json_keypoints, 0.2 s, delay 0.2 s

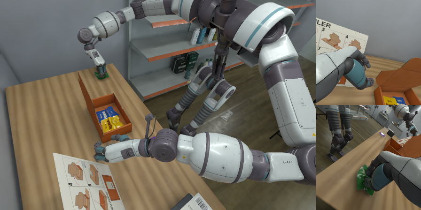R 534 -470 800, 1 0 -100, -15 99 0, 7, tips 22 47 150, 30 75 152, 6 73 153. L 719 156 960, 11 -78 -62, -99 -16 2, 39, tips 21 -28 153, 30 -88 154, 5 -88 154. Base. Camera 804 499 1562, -45 -51 -73, -83 54 14
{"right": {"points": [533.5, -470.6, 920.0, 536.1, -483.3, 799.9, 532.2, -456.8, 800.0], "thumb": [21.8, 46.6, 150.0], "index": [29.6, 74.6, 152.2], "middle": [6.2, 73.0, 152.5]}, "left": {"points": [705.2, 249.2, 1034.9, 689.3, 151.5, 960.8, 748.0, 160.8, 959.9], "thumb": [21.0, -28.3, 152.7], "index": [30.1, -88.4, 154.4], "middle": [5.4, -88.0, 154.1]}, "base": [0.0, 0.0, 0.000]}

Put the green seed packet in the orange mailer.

{"right": {"points": [533.4, -471.0, 914.9, 535.1, -479.8, 794.8, 532.2, -460.0, 795.0], "thumb": [24.4, 62.6, 144.7], "index": [29.6, 63.6, 149.2], "middle": [6.3, 64.6, 150.9]}, "left": {"points": [705.9, 248.9, 1035.0, 690.0, 151.2, 960.9, 748.8, 160.5, 959.9], "thumb": [21.1, -28.6, 152.7], "index": [30.0, -87.6, 154.3], "middle": [5.4, -87.6, 154.1]}, "base": [0.1, -0.1, 0.000]}
